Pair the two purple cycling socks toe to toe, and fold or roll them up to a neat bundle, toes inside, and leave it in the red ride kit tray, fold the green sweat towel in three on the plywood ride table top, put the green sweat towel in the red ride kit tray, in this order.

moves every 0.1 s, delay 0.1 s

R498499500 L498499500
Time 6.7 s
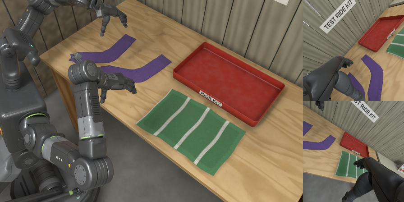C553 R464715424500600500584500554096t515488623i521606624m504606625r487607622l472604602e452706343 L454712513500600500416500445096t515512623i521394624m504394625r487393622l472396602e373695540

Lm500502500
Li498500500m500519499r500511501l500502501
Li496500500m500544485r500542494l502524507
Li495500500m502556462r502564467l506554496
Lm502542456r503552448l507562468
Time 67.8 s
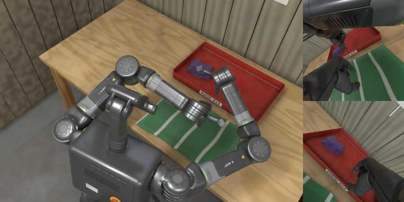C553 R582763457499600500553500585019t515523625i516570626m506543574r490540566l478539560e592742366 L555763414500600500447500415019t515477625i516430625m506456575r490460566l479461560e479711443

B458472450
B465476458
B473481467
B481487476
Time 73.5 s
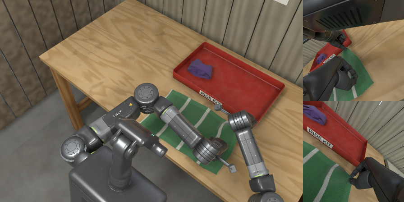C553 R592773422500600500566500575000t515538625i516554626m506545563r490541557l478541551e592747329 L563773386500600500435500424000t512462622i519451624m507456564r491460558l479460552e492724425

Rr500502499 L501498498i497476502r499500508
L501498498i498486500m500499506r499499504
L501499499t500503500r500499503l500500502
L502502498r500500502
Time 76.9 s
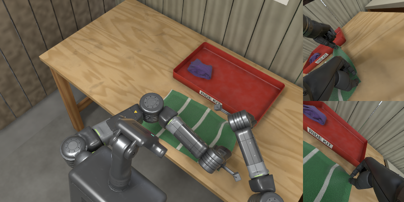C553 R592773421500600500566500575000t515538625i516554626m506545563r490543556l478542551e592747329 L569786384500600500436500423002t515466625i516442626m507456574r490460566l479461559e496734421

L501503502t500495500i500505500
L501503502t500494500i501506500
L500503502t501498499i501506499
Lt501498499i501506499
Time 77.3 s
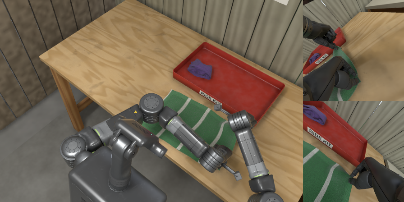C553 R592773421500600500566500575000t515538625i516554626m506545563r490543556l478542551e592747329 L570786385500600500436500423000t514466626i516446626m507456574r490460566l479461559e496735421

L499504501t501488497i501507498
Lt502477493i503516493m500500498r500500497l500500498
L498499500t504467487i505525487m500500497
L497492501t504466485i505528485m500500497r500500497l501500497
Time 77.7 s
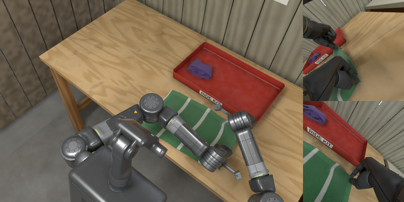C553 R592773421500600500566500575000t515538625i516554626m506545563r490543556l478542551e592747329 L570786385500600500436500423000t515464625i519448626m507456572r490460564l479461558e496735421

L494482502m500500497r500500497e497486503
L488472503m500500497r500500497l501499498e493478507
R498497499 L483469503500501500500m500500497r500500497l500500498
R498498499 L482473504m500500497r500500497l500500498e490481509
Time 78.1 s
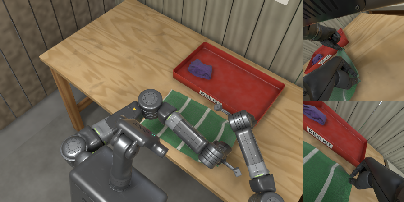C553 R592773421500600500566500575000t515538625i516554626m506545563r490543556l478542551e592747329 L567777387500600500435500424000t514464625i517448626m507456568r490460561l479460555e493728423

L487481503m500500497l500500498e492484506
Lm500500497r500499497l500499498
Lm500500497l500499498
Lr500499498l500499498
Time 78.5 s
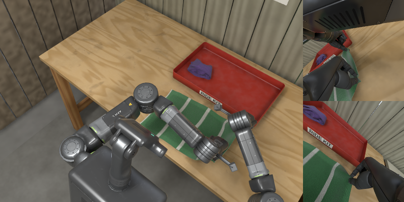C553 R592773421500600500566500575000t515538625i516554626m506545563r490543556l478542551e592747329 L564773387500600500435500424000t514464625i516448626m507456565r490460558l478459553e491724425

Lm500499498r500499498
Ll500499499
R496497501500500499500 L496497501r499499499
R490493507498500497500 L489493506498500497500r499498499
R481488514495500493500 L480487513495500493500e476493525
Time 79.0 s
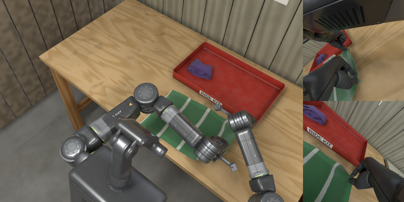C553 R591772422501600500566500575000t515538625i516554626m506545563r490543556l478542551e591746330 L563772388500600500435500424000t514464625i516448626m507455563r490458556l478458551e490724427

R470482523491499489500 L470482522491500489500e460494539
R463479528489499486500 L462479528489500486500e448500545
R460483530488499485500 L459484530487499485500e440512546
R461489530488499484500 L459490529487499485500
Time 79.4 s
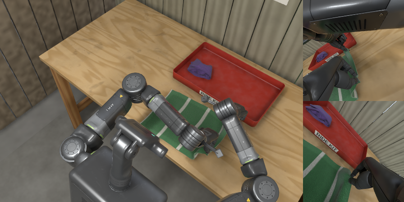C553 R580766430515598488565499576000t515538625i516553626m506545563r490543556l478542551e583738349 L552766396516598488435501424000t514464625i516448626m507455563r490457556l478458551e471723443

R462497529488499484500 L461498527487500485500
R463504528488499483500 L462504527487500485500
R464510527488499483500 L463511527487500485500
R465516525489499484500e449494539 L465516525488500485500e423535513
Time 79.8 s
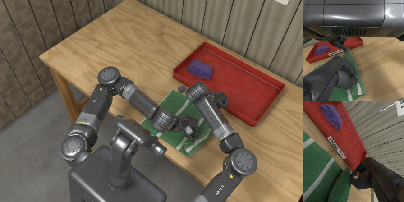C553 R566765441537589472564498577000t515538625i516553626m506545563r490543556l478542551e565733368 L538765407536589471436501423000t514463625i516447626m507455563r490457556l478458551e443736455

R470520522490499487500e451498533 L469520521490500487500
R476521518492500489500t503532485 L474523517491500489500
R482523513494500492500 L481523512493500492500
R486524510496499493500 L485524509495500494500
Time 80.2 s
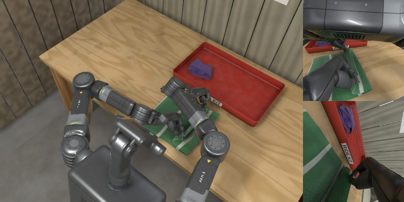C553 R555773450551576461563498578000t515538625i516553626m506545563r490543556l478542551e547734378 L526773415551576460437502423000t514463625i516447626m507455563r490457556l478458551e417747455

R490522508497499495500 L488522507496500496500
R492518506498500496500 L490520505497500496500
R495510503499500498500 L494512502
R498504501
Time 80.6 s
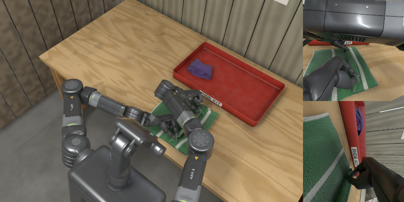C553 R551781453556571457563497578000t515538625i516553626m506545563r490543556l478542551e539739382 L522781418555571456437502422000t514463625i516447626m507455563r490457556l478458551e407753453

hold
hold
hold
hold
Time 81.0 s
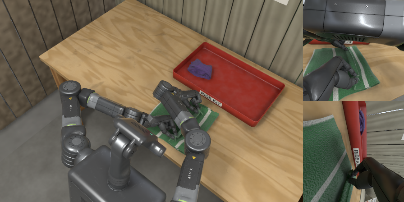C553 R551782453556571457562497578000t515538625i516553626m506545563r490543556l478542551e539739382 L521782418556571456437502422000t514463625i516447626m507455563r490457556l478458551e407753452

R500498500500500500500t503527488i505475488m500499501r500500501l500500501 L500499499t504473488i505524488m500500501r500500501
Rt501510495i502492496m500500502r500498504 L499498499t503490495i502507495m500501505r500501502l501502503
R500497501t500492498i499512500m500497507r500498508l501498505 L499498499t502507499i499487500m500501506r500502506l500501505
R500497501t499487499i498518501m500499506r500498508l501498507 L499498499t501513500i498482501m500501505r500502509l501502507
R499497501t499486500i498518500 L499498499t501516501i498484500
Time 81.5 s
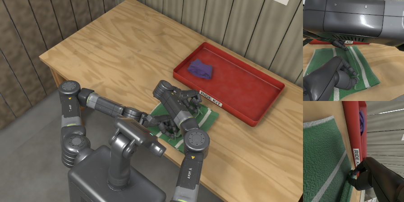C553 R551782454556571457563497578000t516535624i516557625m506543567r490541561l479540554e537739382 L521782418556571456437502423001t515464624i516441625m507456568r490459560l478460555e407753452

R499496501i499509499m500500502r500499503l500499504 L497496500t500510500i499492499m500500502l501501503
R497490502502500503500t500497500i500501499m500500502l500500502 L494489503502500502500t500503500i500499499m499500502r500500502
R495483503505500506500m500500502 L490481507503500504500i500502500l500500501
R494476502507500508500m500500502 L485474511505500506500m500500502
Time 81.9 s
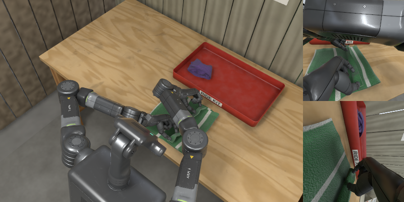C553 R550779455555572458563498578019t515523624i515570625m506543571r490540566l479539559e537737382 L519779420554572457437502423019t515477624i515429625m506456570r490460566l479461559e405749452

R493475501508500510500m500500502 L481472515506500507500m500500502
R494479495510500513500m500500502e523487492 L474473522507500508500m500500502
R496486489511500515500m500500502e534488486 L468477529507500509500m500500502
R499490483512500517500e543487480 L463481534507500509500m500500502
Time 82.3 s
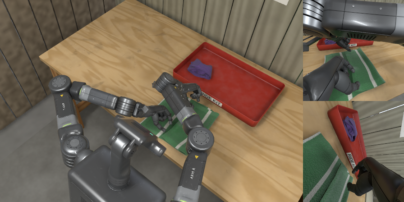C553 R547772456543584468563498578018t515524624i515570625m506543573r490540566l479539560e546732379 L510770427547580463437502423018t515476624i515431625m506457572r490460566l478461560e395740450

R500493481513500517500e543487477 L462483535506500509500
R499494479513500518500m500501501e542486473 L461484537506500509500
R497495477512500517500e539492472 L464484539507500509500
R491495471512501516500e536500472 L474486545508500510500
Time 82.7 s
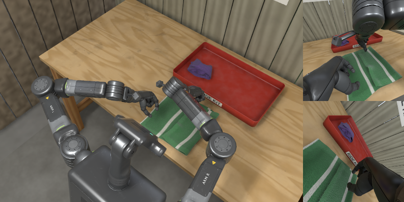C553 R546770450525595482563498578018t515524624i515570625m506543574r490540566l479539560e559728371 L497764440538587470437501423018t515476624i515431625m506457574r490460566l478461560e385737444

R483498465510501515500e532508474 L488489549509501511500
R475498461508500511500e524508479 L507491551509501511500
R470499459505500507500e514506487 L521496549508500510500e537494521
R465499460503500505500e505501494 L531499547508500509500e545492523
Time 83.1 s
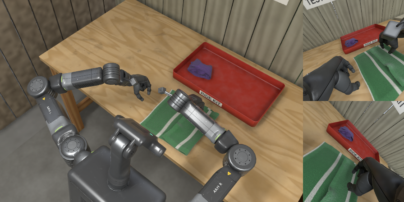C553 R537769436505600497564499577018t515524624i515570625m506544574r490540566l479539560e573730360 L491760462524595480436500423018t515476624i515431625m506457574r490460566l478461560e389734447

R461499463501501504500e498489500 L534501544508500509500
R454500477e485484513 L535505535508500509500
R448501492500500501500e470477524 L533509526508500508500
R446502510e461484531 L528513514506500506500
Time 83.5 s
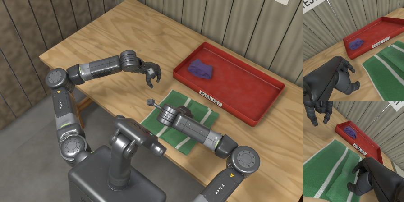C553 R524769425501600500564500577018t515524624i515570625m506544574r490540566l479539560e572726360 L502761478514598488436500423018t515476624i515431625m506457574r490460566l478461560e403732453

R449502521e455484531 L523513504505500505500
R450502526e451485529 L521514498505500505500
R452501527e451492526 L520513497505500504500
R453502525e452499523 L519513497504500504500
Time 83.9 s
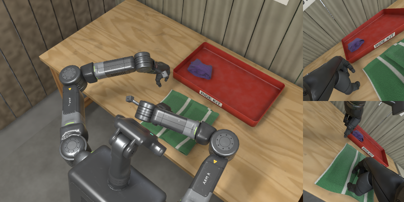C553 R501771433501600499564500577018t515524624i515570625m506544574r490540566l479539560e550719375 L512767482505600496435500424018t515476624i515431625m506457574r490460566l478461560e417732456

R458503523 L517512498503500504500
R470507516 L512514498503500503500
R484512508 L507516498
R495510502 L503511498
